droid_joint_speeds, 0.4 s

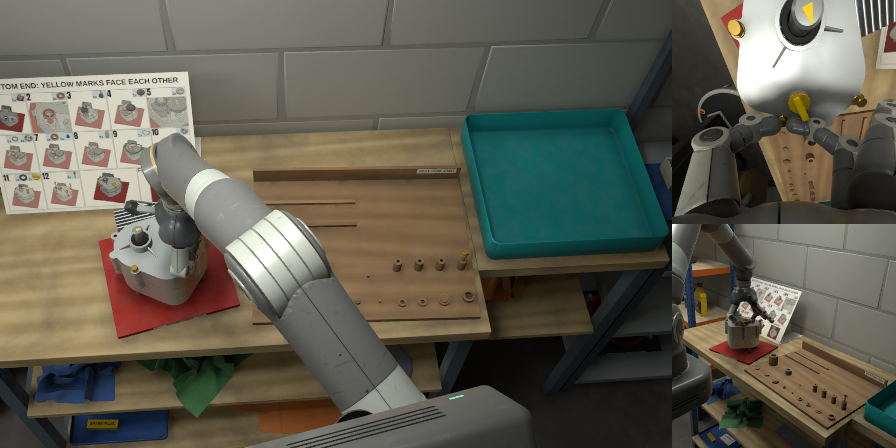R joints -39 44 -16 83 -3 63 23, 622 294 166, 1 0 -100, 93 -37 1, 5, tips 0 -15 159, 30 121 160, 0 13 161, -30 125 157. Torso joints 865. Base. Camera -160 240 1441, 52 -15 -84, -21 -98 4

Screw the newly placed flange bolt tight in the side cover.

[-0.19, 0.05, -0.29, 0.00, 0.24, 0.05, 1.02, 1.00, 0.000, 0.002, -0.006, 0.000, -0.014, 0.014, 0.000, -0.005, -0.005, 0.000, -0.014, 0.013, 0.000, 0.000, 0.000, 0.000]
